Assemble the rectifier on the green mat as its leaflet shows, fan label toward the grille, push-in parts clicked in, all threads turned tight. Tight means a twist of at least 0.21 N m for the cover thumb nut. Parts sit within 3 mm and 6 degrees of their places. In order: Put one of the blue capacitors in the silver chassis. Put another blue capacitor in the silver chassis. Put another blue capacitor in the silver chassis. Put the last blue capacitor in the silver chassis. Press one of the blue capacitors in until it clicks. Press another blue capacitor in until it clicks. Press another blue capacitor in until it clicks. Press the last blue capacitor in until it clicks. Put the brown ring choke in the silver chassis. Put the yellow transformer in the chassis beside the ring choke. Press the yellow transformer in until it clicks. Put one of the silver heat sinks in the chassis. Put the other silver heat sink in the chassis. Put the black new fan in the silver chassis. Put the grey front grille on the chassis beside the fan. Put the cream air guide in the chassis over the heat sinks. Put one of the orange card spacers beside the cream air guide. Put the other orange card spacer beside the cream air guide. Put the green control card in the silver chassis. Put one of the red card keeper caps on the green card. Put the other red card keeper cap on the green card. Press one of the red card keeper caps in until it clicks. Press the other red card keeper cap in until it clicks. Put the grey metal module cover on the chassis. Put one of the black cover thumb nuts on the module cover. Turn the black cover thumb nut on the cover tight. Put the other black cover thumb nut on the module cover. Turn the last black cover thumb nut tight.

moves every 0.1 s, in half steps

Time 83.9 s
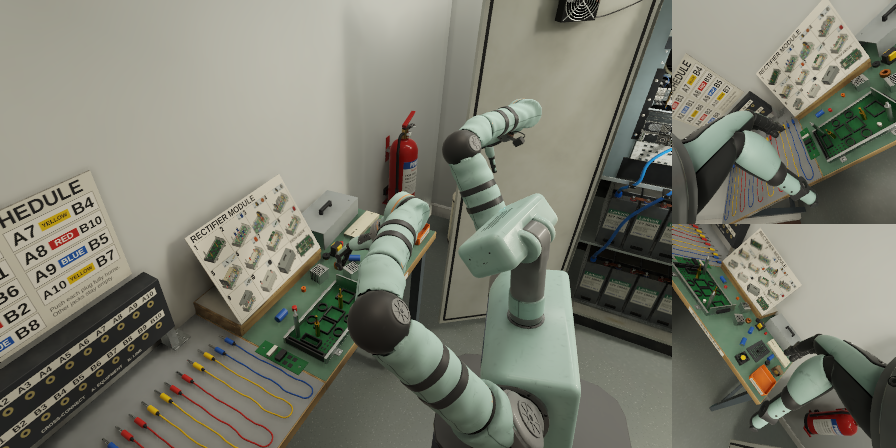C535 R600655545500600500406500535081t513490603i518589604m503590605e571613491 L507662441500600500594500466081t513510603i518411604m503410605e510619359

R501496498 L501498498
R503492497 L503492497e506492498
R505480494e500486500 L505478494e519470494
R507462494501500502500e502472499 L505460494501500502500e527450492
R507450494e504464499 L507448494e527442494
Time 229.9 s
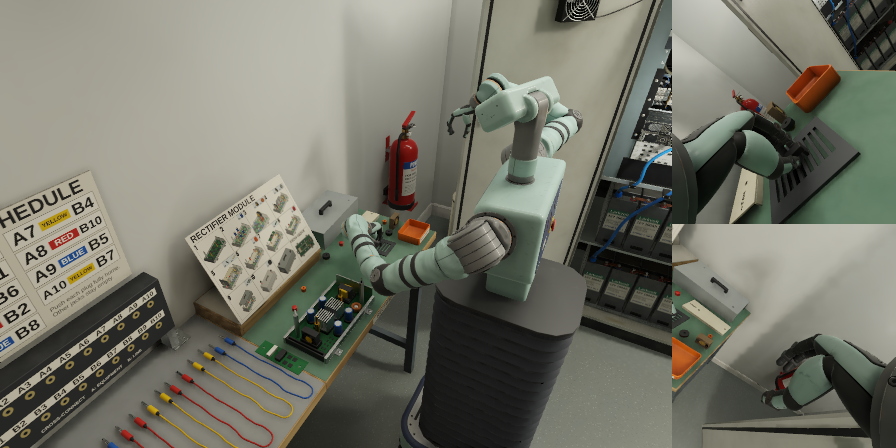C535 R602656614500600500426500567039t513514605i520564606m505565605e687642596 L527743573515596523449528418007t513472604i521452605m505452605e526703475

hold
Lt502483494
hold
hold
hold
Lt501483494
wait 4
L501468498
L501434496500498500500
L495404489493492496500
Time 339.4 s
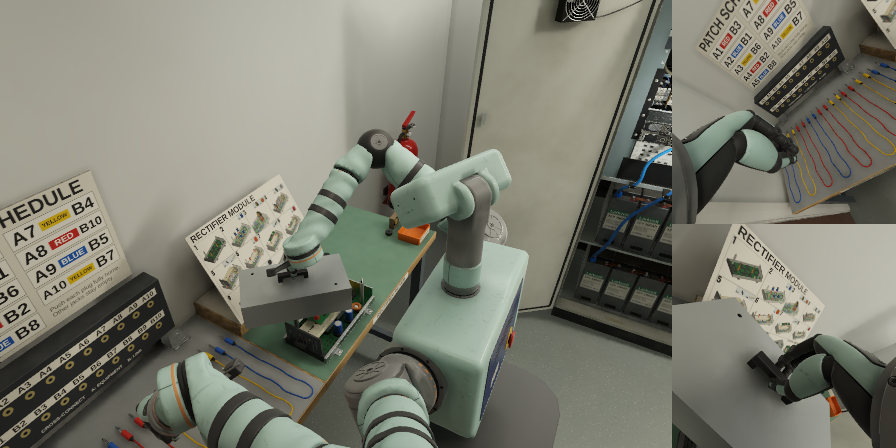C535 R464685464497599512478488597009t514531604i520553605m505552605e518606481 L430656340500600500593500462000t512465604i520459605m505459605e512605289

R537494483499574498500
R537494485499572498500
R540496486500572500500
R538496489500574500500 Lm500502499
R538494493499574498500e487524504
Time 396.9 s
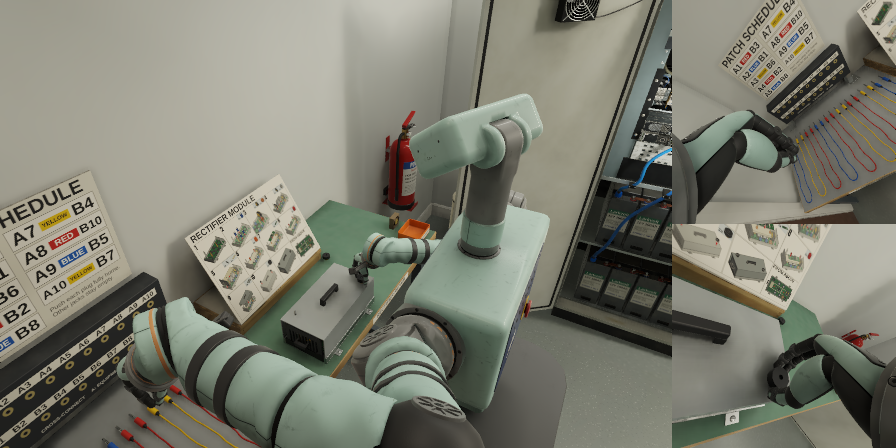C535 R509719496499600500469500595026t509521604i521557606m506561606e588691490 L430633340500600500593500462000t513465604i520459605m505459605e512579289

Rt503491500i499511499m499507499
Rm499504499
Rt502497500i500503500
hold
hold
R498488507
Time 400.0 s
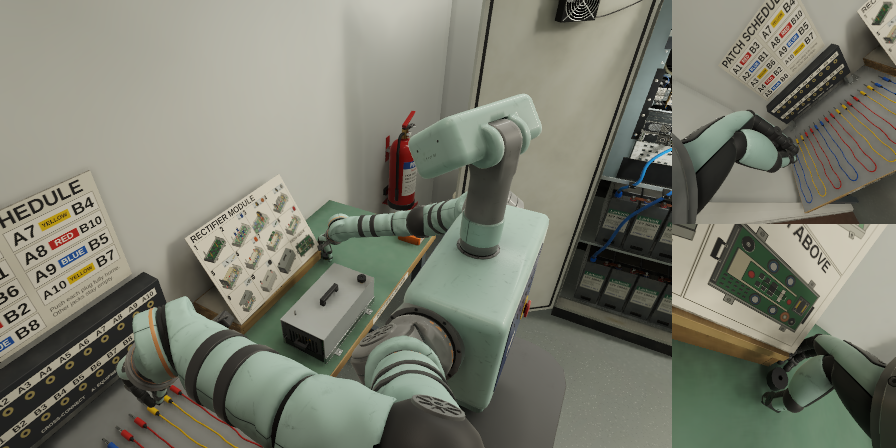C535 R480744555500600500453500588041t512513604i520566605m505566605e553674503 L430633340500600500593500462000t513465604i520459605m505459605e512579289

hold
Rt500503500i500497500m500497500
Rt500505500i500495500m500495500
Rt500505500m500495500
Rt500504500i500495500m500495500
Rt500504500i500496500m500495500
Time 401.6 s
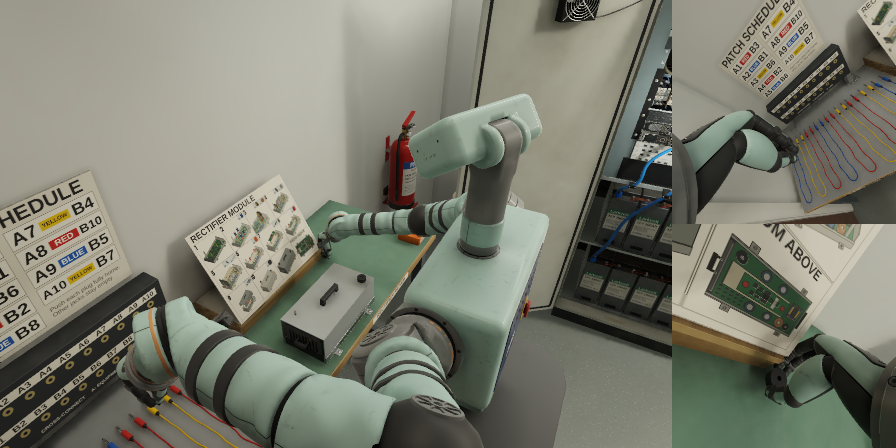C535 R480740555500600500452500588021t513521604i520555605m505554605e555674504 L430633340500600500593500462000t513465604i520459605m505459605e512579289

R498418480500478500500t501515496i499493498m500492497
R495408460498456501500t501517495i499492498m499491496
R488426439498438501500t501518494i499490497m499490496
R487450427500430500500t502520494m499489496
R486470425500430500500
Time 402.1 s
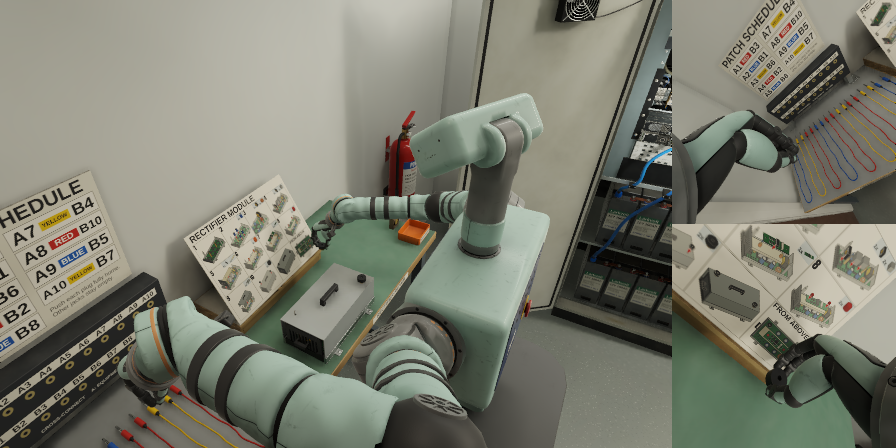C535 R477722541500600501417500555020t513522604i520554605m505554605e567668512 L430633340500600500593500462000t513465604i520459605m505459605e512579289

R485480427498430501500
R484484432498428501500
R487486435498428501500
R488488437498428501500
R488486437498428501500
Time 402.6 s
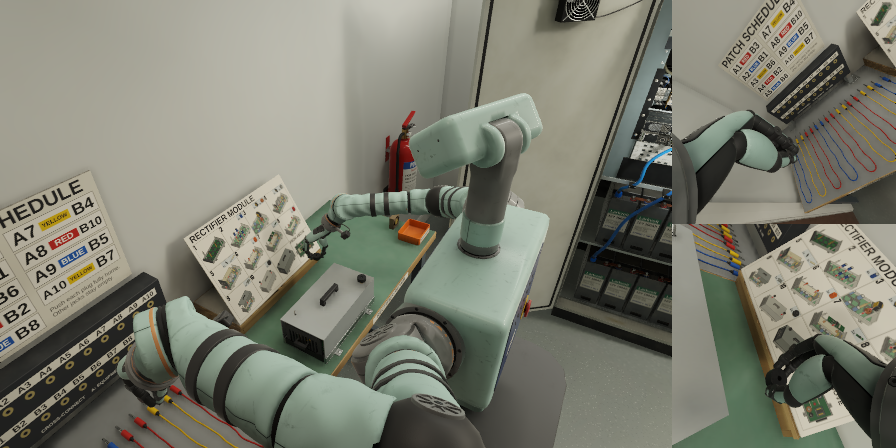C535 R474719523500600501400500491020t513522604i520554605m505553605e568664514 L430633341500600500593500462000t513465604i520459605m505459605e512579289

R488488437498428501500
R487488439498430501500
R487488439500430500500
R488488439500428500500
R488488439500430500500
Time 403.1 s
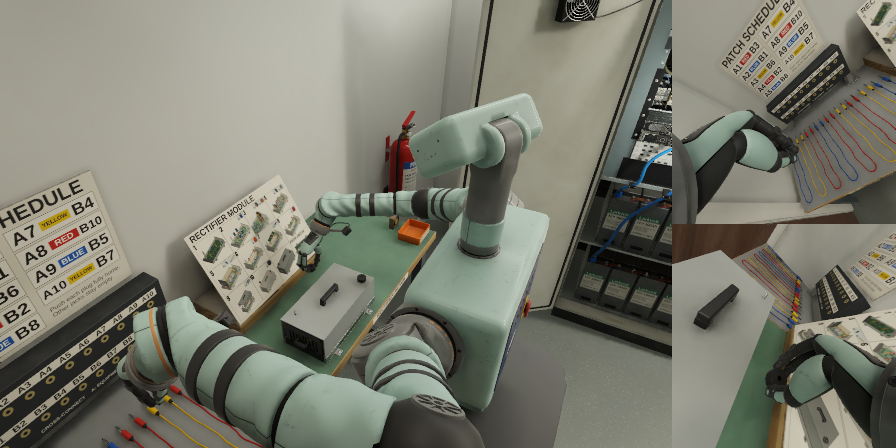C535 R470717506499600501428500430020t513522604i520554605m505553605e557664511 L430633340500600500593500462000t513465604i520459605m505459605e512579289

R488488439498430501500
R488488437499430498500
R487488435499430498500
R489488432500430500500
R488488431500432500500
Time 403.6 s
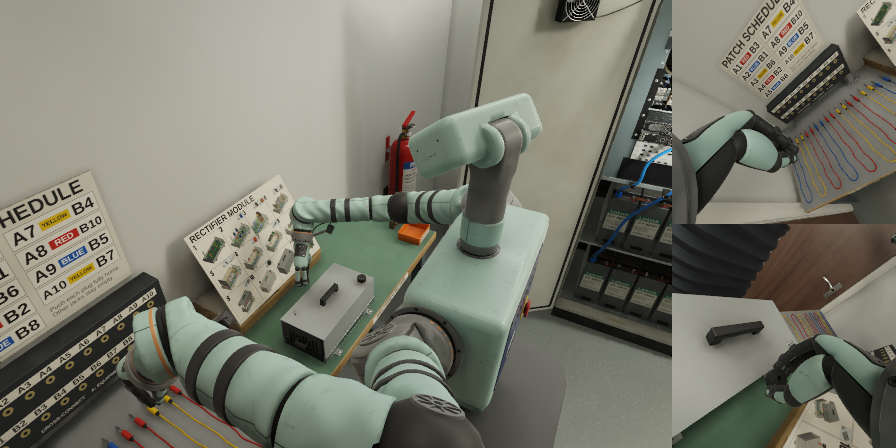C535 R467714488499600500487500401020t513522604i520554605m505553605e540662503 L430633340500600500593500462000t513465604i520459605m505459605e512579289

R487486427500432500500
R486486423502432499500
R485488421502438499500
R486492425499448498500t501520494m500489495
R491500442499466498500
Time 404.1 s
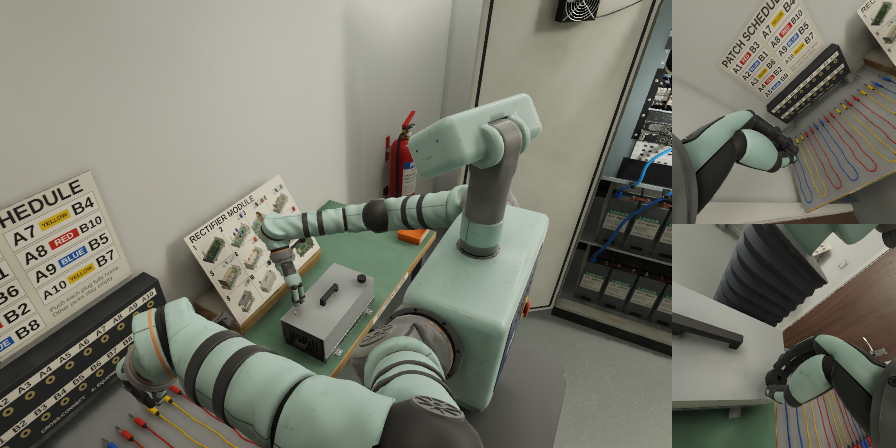C535 R462712468500600500543500410020t513522604i520554605m505553605e522658489 L430633340500600500593500462000t513465604i520459605m505459605e512579289

R496508464500482500500
R499508484501492502500
hold
R504498501500500500500
hold
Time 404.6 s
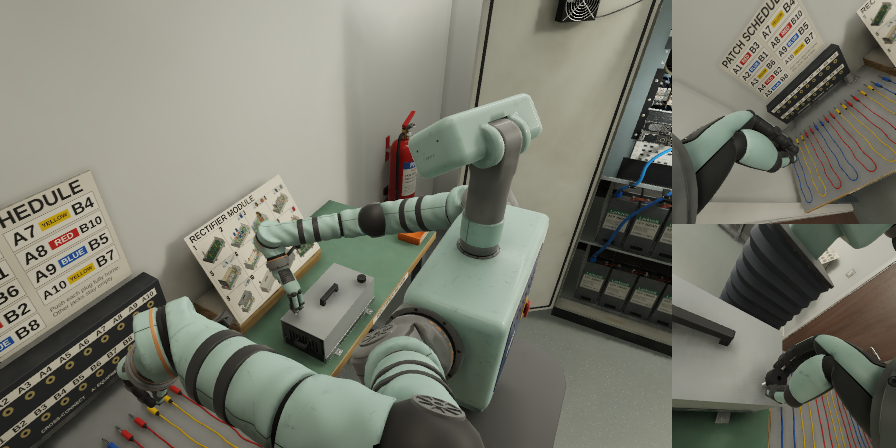C535 R462714464500600500548500412020t513522604i520554605m505553605e519658484 L430633340500600500593500462000t513465604i520459605m505459605e512579289

hold
hold
R502498501
R503502503501500498500
R502504501
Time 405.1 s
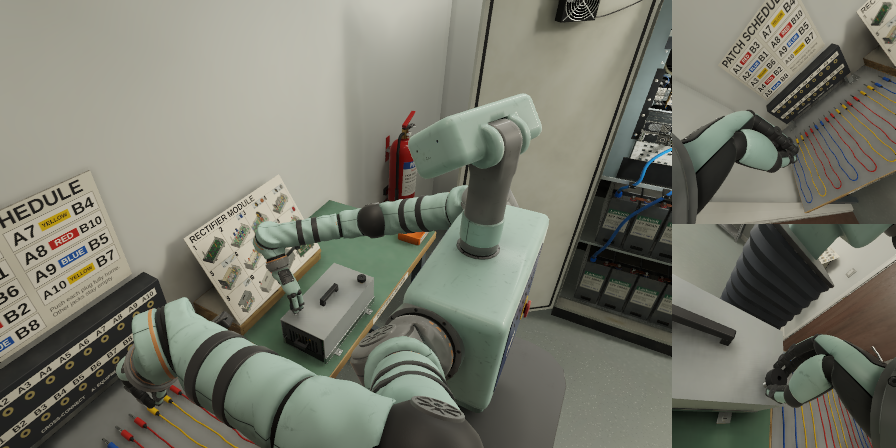C535 R462715464501600501548500412020t513522604i520554605m505553605e518658483 L430633340500600500593500462000t513465604i520459605m505459605e512579289

R502504501
R504506501
R504514501
R504520501
hold
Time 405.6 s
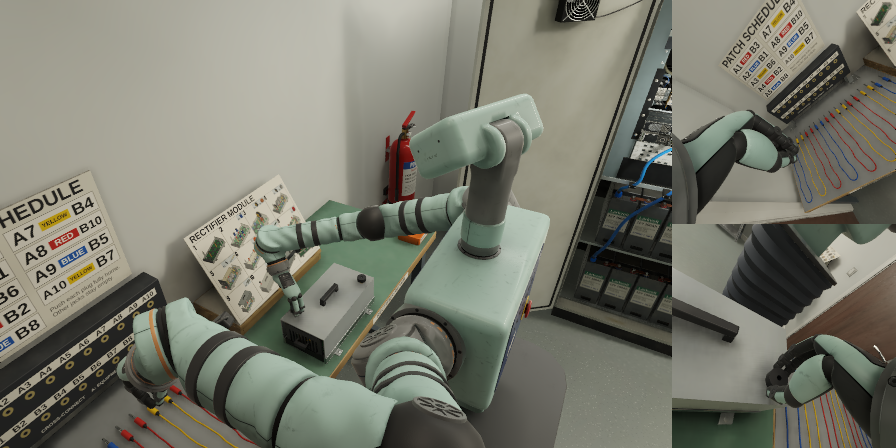C535 R462718464501600501548500412019t511522604i520554605m505553605e517659481 L430633340500600500593500462000t513465604i520459605m505459605e512579289

R502504501
hold
hold
R505498503501528502500t503523492i498490497m500488495
R503498503501558502500t504526490i498488496m500486493
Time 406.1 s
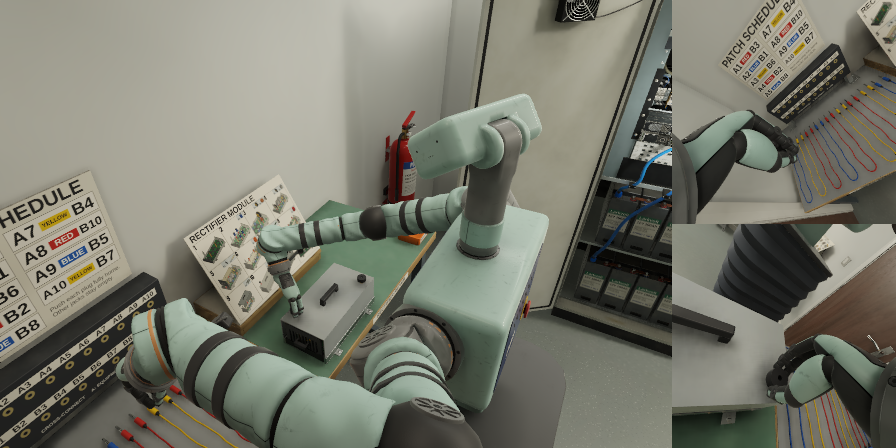C535 R461718464501600501535501406019t511522604i520554605m505553605e520660484 L430633340500600500593500462000t513465604i520459605m505459605e512579289

R505500503498580501500t505527490
R505500503498596501500i497487496
R505500503498606501500
R505500503499608502500
R505500503499606502500
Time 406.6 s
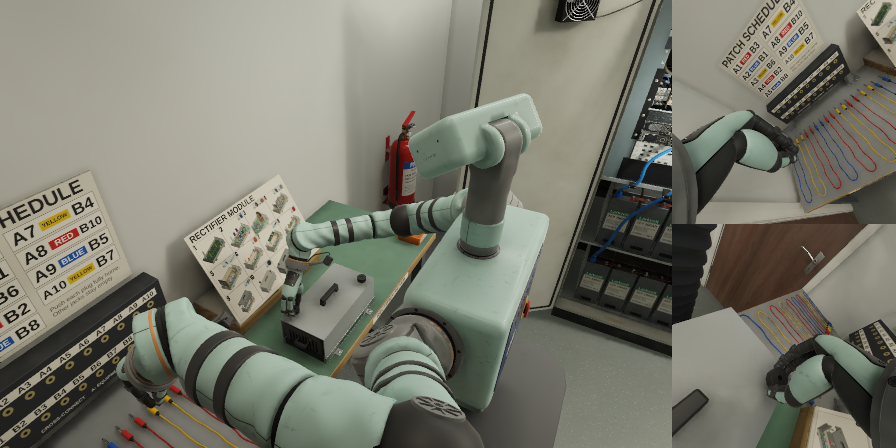C535 R461718464501600500445501416019t511523604i520554605m505554605e540669499 L430633340500600500593500462000t513465604i520459605m505459605e512579289

R505500503498606501500
R506500500498606501500
R506500500499606502500
R506500500501606502500
R506500500501606502500e505564438
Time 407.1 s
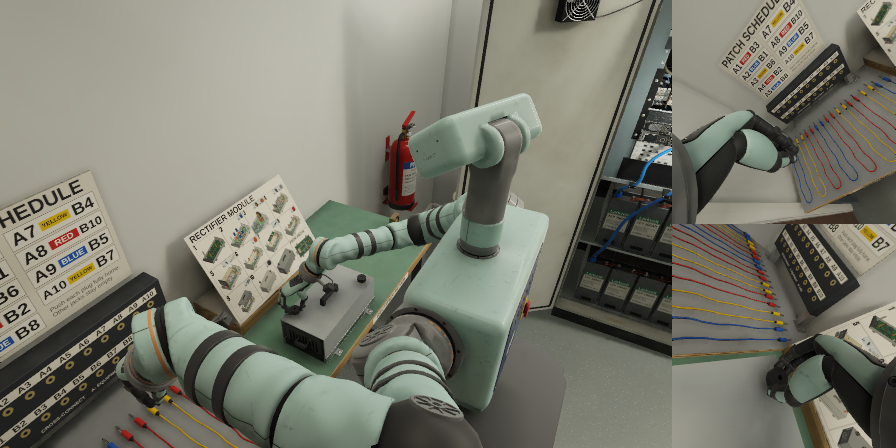C535 R461718464500600500400500500019t511523604i520555605m505554605e551677498 L430633340500600500593500462000t513465604i520459605m505459605e512579289

R504500501501608502500
R504500499501608502500
R504500499501608502500e465546396
R504500501500608500500e456530392
R502500501500606500500
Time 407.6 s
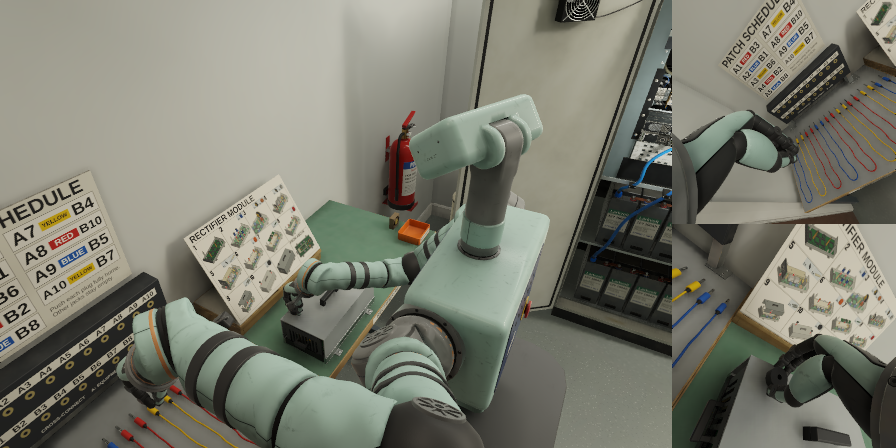C535 R461718465499600499447500585019t512523604i519554605m505553605e545691473 L430633340500600500593500462000t513465604i520459605m505459605e512579289

R502500501502604499500e446498393
R504500499502590499500e446480428
R502500499502568499500e457476452
R502500501502538499500t505526490
hold
